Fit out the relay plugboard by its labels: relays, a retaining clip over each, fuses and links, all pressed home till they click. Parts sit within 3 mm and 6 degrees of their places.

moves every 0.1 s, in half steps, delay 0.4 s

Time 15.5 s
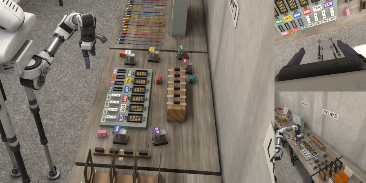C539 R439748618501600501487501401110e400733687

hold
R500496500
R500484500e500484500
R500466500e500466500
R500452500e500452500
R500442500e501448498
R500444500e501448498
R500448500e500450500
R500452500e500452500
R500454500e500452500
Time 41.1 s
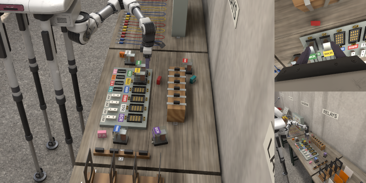C539 R516790674500600500490500401074e474729755

R614500547
R614498547501504498500
R613500549
R608506546503502499500
R588526536503502499500
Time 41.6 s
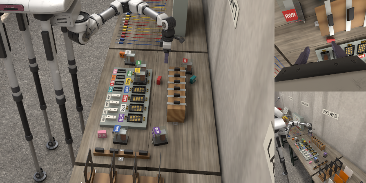C539 R544789686500600499487499401074e480732750

R565546525
R536550514
R516540505
R503524499
hold
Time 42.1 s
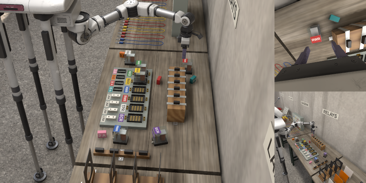C539 R570789698499600500485499401074e490736739

hold
hold
hold
R502514501500502500500
R502530501
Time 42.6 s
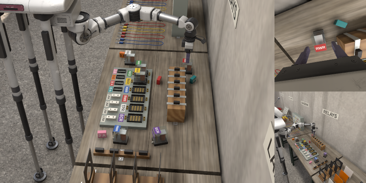C539 R574798699500600500485500401074e492740736

R502550501
R500558500
R500554500
R498542499
R500522500
hold
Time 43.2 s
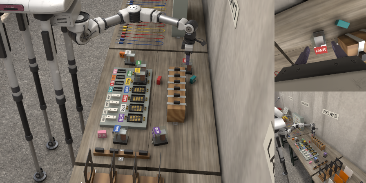C539 R575803700500600500484500401074e492743736

hold
R500500500500500500466
hold
hold
hold
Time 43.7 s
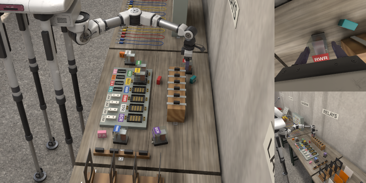C539 R575811700500600500484500401074e492747736

hold
hold
hold
hold
hold
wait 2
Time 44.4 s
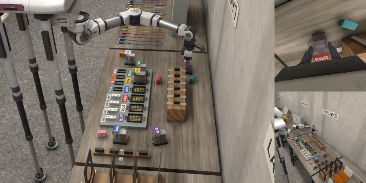C539 R575811700500600500484500401050e492747736

hold
R498484496
R494464494
R487436487
R476416481
R467404469
R458404461
R446414449500498500500
R435428440
R424450432
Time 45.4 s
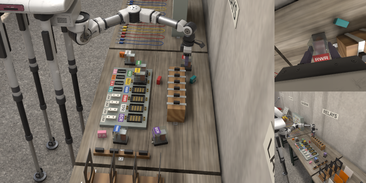C539 R573804698500600500484500401050e491742738

R420466424497498501500
R416484422499496502500
R416492422
R414498421500498500500
R414500421
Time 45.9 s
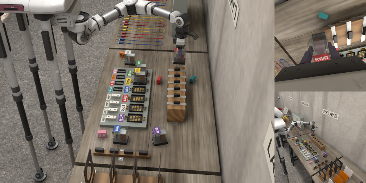C539 R558782684500600501485501401050e487731740

R414504421499498502500
R416508422499496502500
R416516422
R417520425
R417528425500498500500
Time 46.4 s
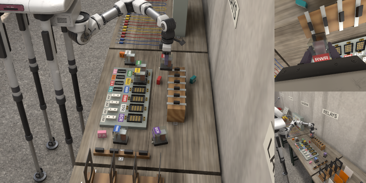C539 R537781665501600501487501401050e487727740

R419532426
R419536426499498502500
R423538431499498502500
R434544442
R451550457500498500500
